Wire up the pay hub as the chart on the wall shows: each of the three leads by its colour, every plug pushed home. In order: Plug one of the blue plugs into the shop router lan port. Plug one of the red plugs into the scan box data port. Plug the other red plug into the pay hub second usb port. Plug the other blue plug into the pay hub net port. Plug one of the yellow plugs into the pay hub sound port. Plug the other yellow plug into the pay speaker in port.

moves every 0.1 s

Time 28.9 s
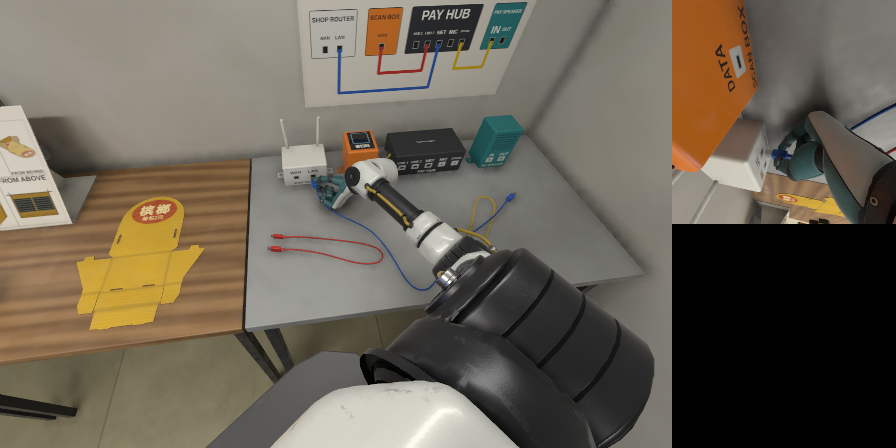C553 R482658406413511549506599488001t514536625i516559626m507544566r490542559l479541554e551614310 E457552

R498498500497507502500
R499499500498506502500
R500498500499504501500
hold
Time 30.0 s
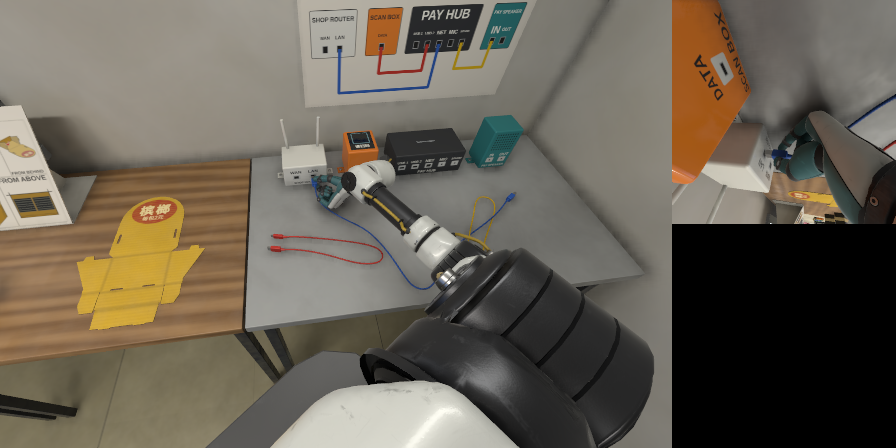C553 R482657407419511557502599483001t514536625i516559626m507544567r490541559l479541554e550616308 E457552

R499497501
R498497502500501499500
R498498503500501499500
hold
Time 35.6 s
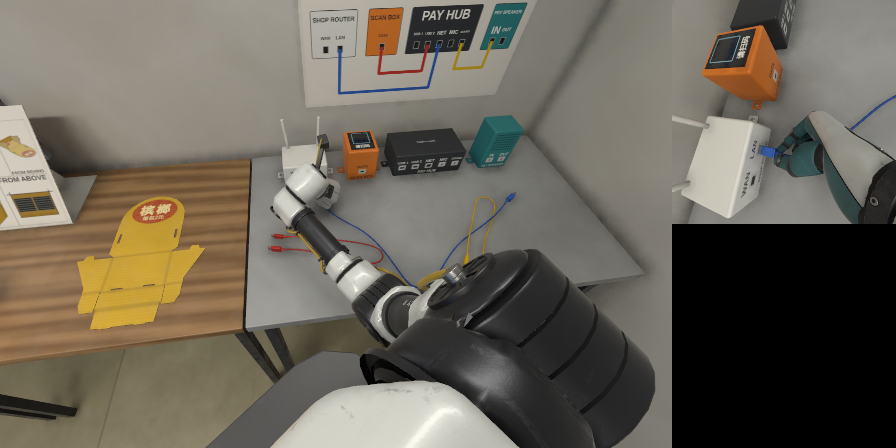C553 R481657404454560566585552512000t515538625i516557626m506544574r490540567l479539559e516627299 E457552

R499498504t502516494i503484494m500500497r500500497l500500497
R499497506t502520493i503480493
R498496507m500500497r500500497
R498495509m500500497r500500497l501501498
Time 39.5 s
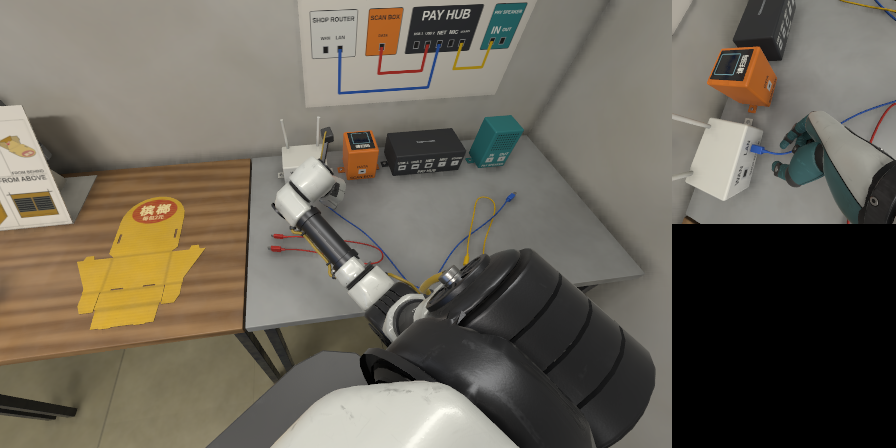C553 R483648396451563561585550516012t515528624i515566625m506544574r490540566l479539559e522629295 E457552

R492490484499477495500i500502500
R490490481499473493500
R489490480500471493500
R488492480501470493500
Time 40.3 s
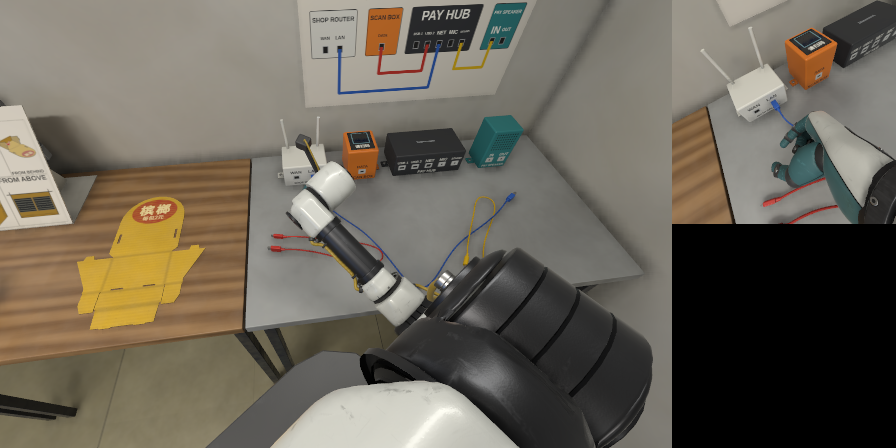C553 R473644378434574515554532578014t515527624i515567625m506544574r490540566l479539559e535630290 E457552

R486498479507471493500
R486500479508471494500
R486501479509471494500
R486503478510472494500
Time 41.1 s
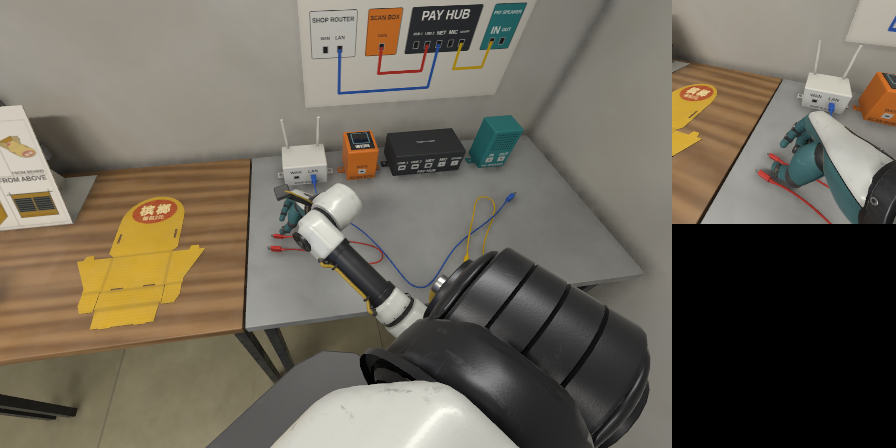C553 R463647361447584491485501599014t515527624i515567625m506544574r490540566l479539559e540631281 E457552

R494503490506489498500
R496501495503494499500
hold
R499499499
R499499499500500500500
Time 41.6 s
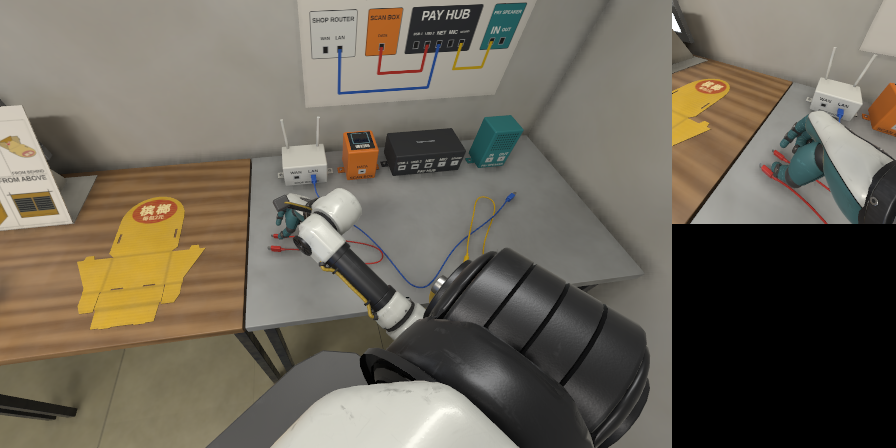C553 R462648359449585490477497597014t515527624i515567625m506544574r490540566l479539559e540632279 E457552

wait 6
R499499500
hold
hold
hold
R498503502
R497508505
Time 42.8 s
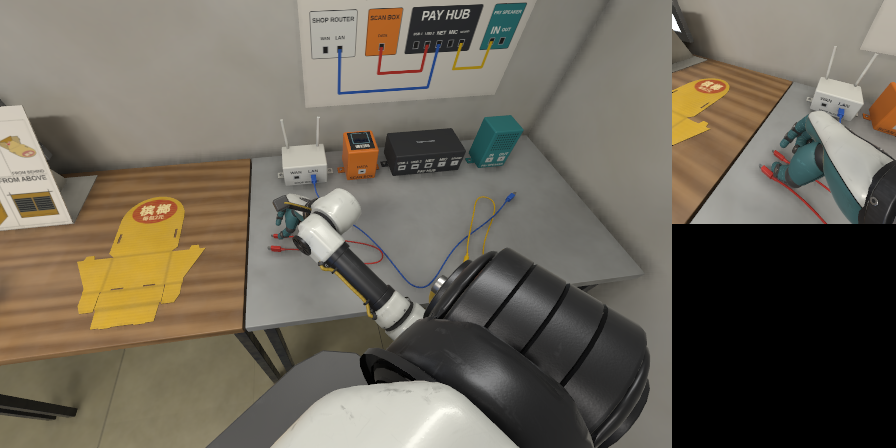C553 R461650360449585490477497597014t515527624i515567625m506544574r490540566l479539559e539632279 E457552

R495516510
R493521513500501500500
R493522512
R495519509
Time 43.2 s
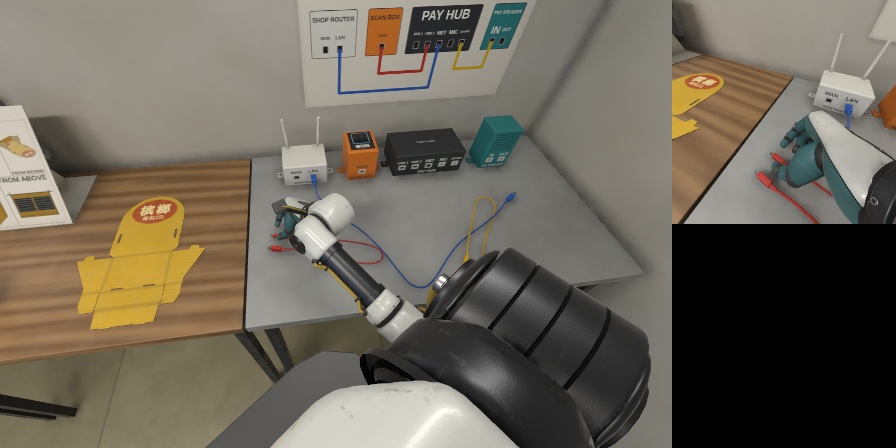C553 R459658365449585490478498597014t515527624i515567625m506544574r490540566l479539559e536632280 E457552

R498515504
R499511501
R500507499
R500505499
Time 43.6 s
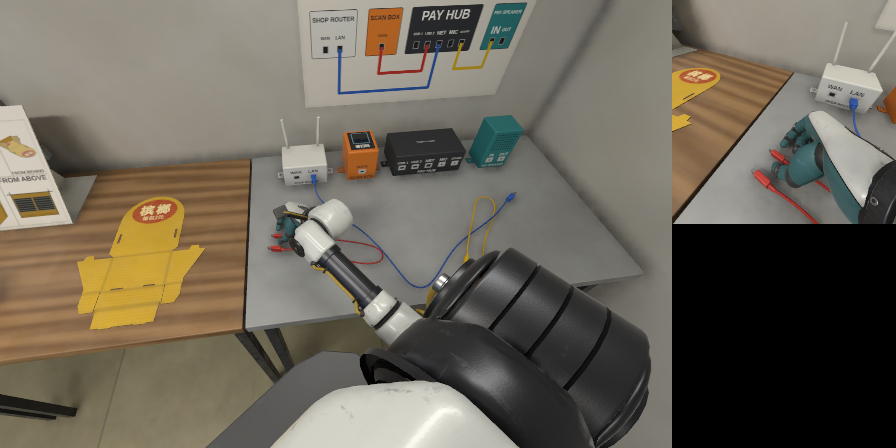C553 R459663366448585490478498598014t515527624i515567625m506544574r490540566l479539559e534633280 E457552

hold
hold
Rt500505500i500495500
R499500499
hold
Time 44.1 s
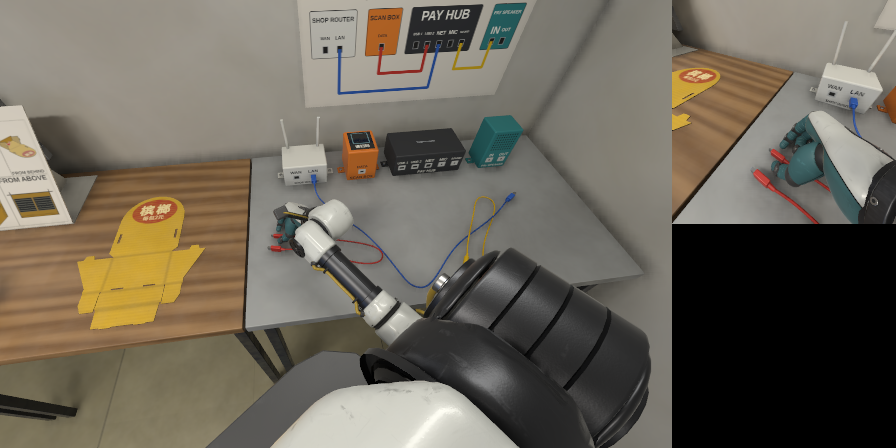C553 R459663366448585491478498598010t516529624i515564625m506544574r490540566l479539559e534633280 E457552

Rt499504500i500495500
Rt499504500i500495500
Rt499504500i500495500
Rt499505500i501495500
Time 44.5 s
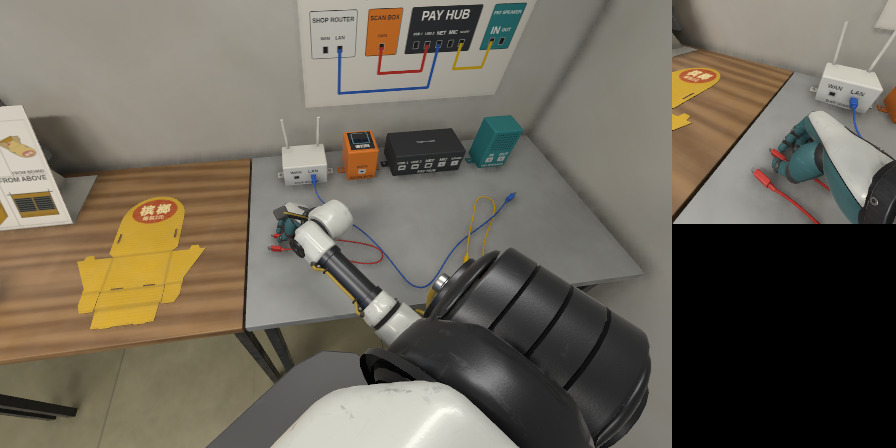C553 R459663366448585491478497598004t516532625i516559626m506544574r490540566l479539559e534633280 E457552

Rt499505500i501495500
Rt499505500i501495500
Rt499503499i500498499
Rt500507497i501494497m500500499r500500499l500500499
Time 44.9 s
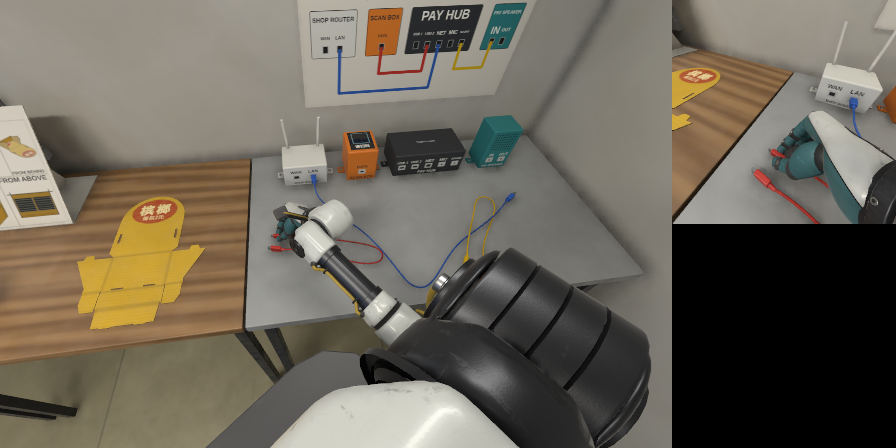C553 R459663366448585491478497598000t516535625i516556626m506544574r490540566l479539559e534633280 E457552

Rt499510496i501491496m500500497r500500497l500500497
hold
R500500499t499506498i501495498m500500497r500500497
R500500498t500506498i501494498m500500497r500500497l501501498
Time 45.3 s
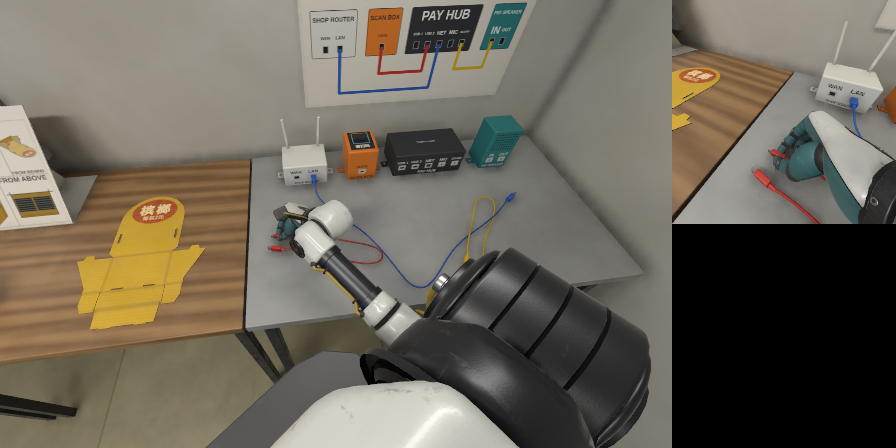C553 R459663366448585491478497598000t516536624i516555625m506544571r490540563l479539556e534633280 E457552

Rt500507498i501493498m500500497l501501498
R500499498i502491497m500500497r500500497l501501498
Rm500500497r500500497l500500498
Rm500500497l500500498
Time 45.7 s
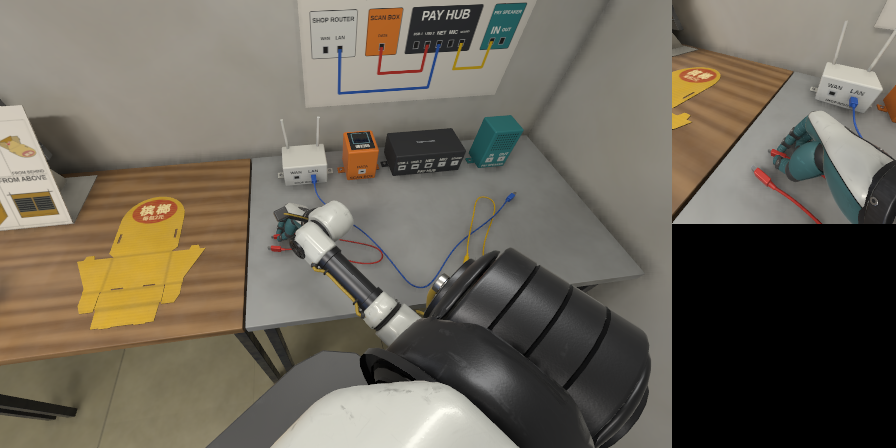C553 R459663365448585491478497598000t516537624i517555625m506544567r491540560l479540554e535633280 E457552

Rt499504499i500494498m500500497r500501498
Rt500503500i500496499m500500499
Rm500500501r499502500l500500501
R499498499t500504499i501494498r499501501
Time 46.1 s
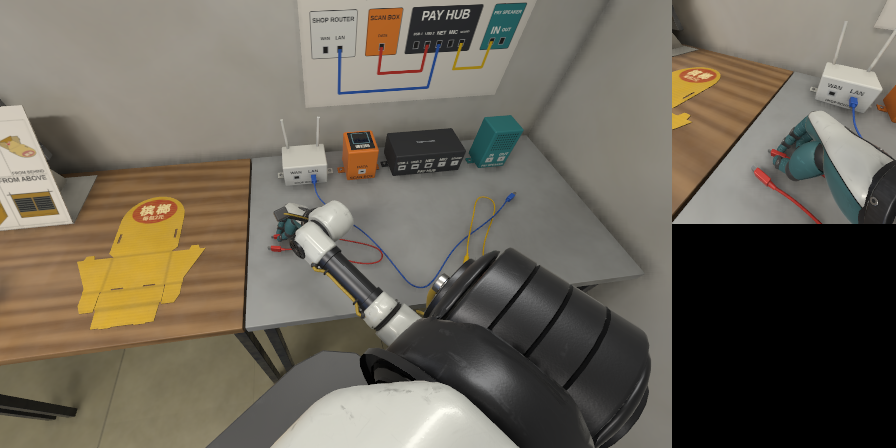C553 R459663365448585491478497598000t516537624i516556626m506544565r490541558l479540553e535633280 E457552

R499496499i501493498
R499491500
R500484500t500503499i500495499m500500501
R504478502498503501500t501504499i500496499r500500501
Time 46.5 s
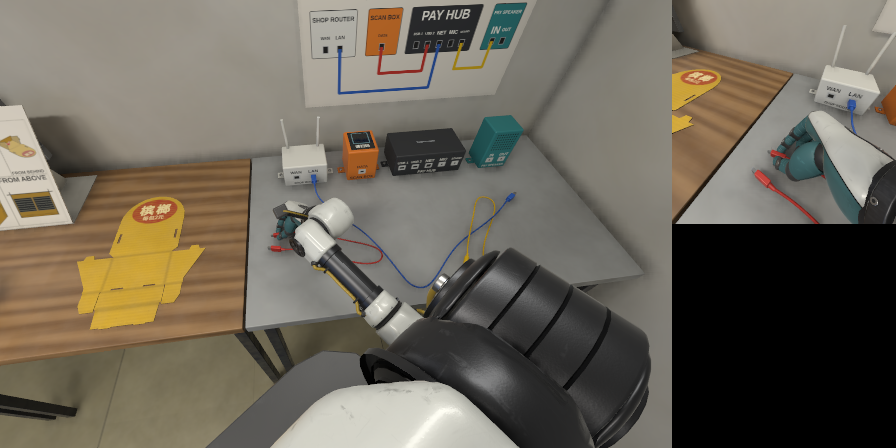C553 R459660365449585491478497598000t516536624i517555626m506544566r490542559l479540554e535632280 E457552

R510475506495507502500m500500501l500500501
R518478512490511503500
R527483517486516504500
R533488520483520505500
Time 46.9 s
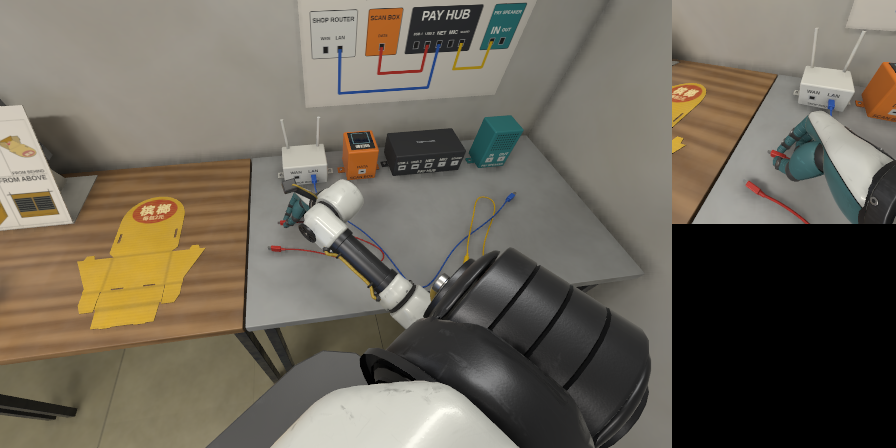C553 R466652370443581488493509599000t516536625i516555626m506544567r490542560l478540555e544629288 E457552

R535491520483522505500
R535493520484523505500
R534493520485524505500
R534495520485524504500
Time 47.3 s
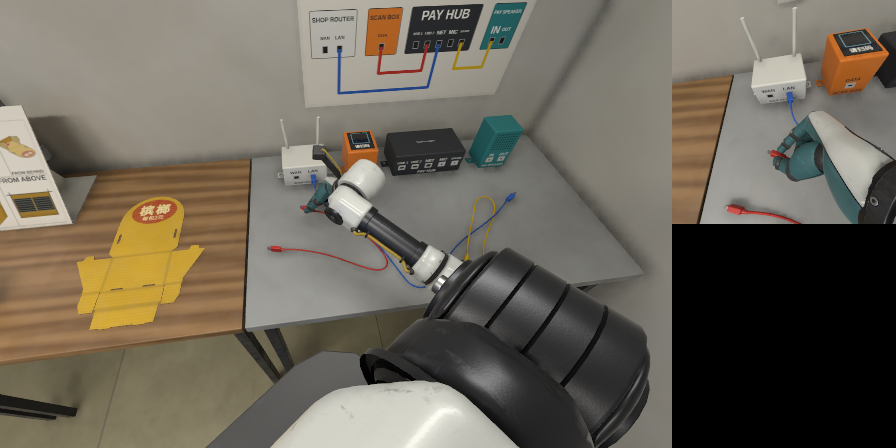C553 R480649378433574490523533592000t516536624i516555626m506544567r490542560l478540555e558618298 E457552

R534496519486525504500
R534498519487526504500
R533499518489526504500
R533500518490527504500
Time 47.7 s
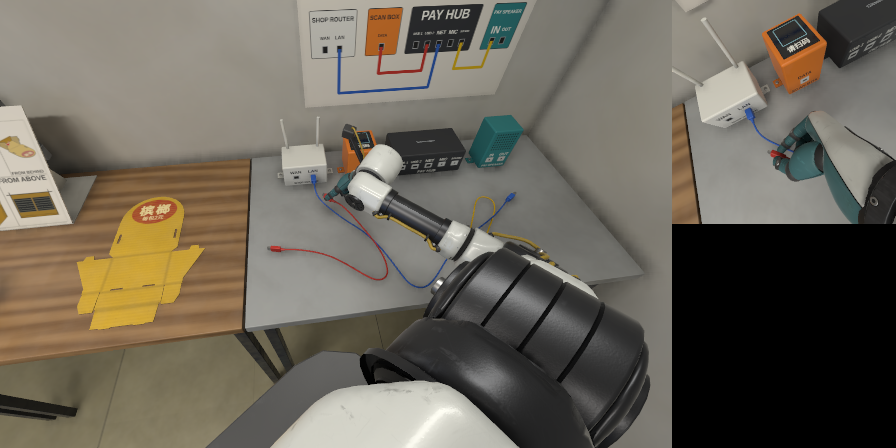C553 R494648387427569502550550571000t516536624i516555626m506544567r490542560l478540555e568608304 E457552

R533501518491528504500
R532502518491528503500
R531504517492527503500
R530505517494527503500
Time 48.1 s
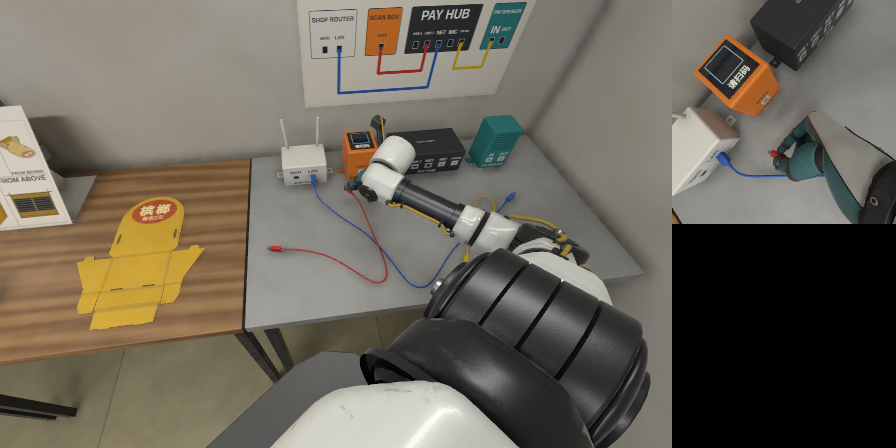C553 R508650395429566522569561540000t516536624i516555626m506544567r490542560l478540555e572601308 E457552

R528505515495526503500
R523504513497522502500
R515502508498515501500
R508501504499509501500
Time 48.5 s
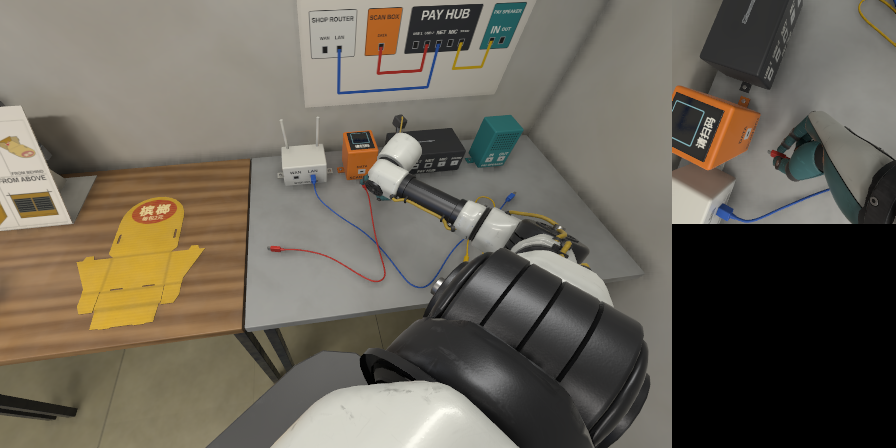C553 R518652401436566540575565514000t516536624i516555626m506544567r490542560l478540555e572600309 E457552

hold
R501499500500502500500
hold
hold
